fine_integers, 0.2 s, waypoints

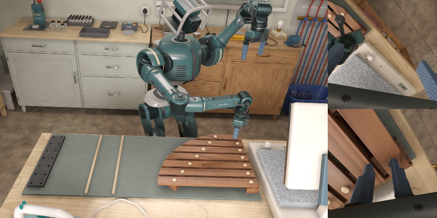R 506 4 82, 0 0 -100, -54 84 0, 25. L 414 117 451, 1 0 -100, 0 100 0, 110. Base. Camera 1175 -984 952, -66 52 -55, 59 81 5
50622,376,8169,-8807,30154,-24,2460,41427,11729,45131,-2,31362,-2,11000,0,0,0

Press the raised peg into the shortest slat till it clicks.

50631,365,6486,-8808,30163,-41,2465,41432,11727,45129,-1,31362,-1,11000,17,7,4
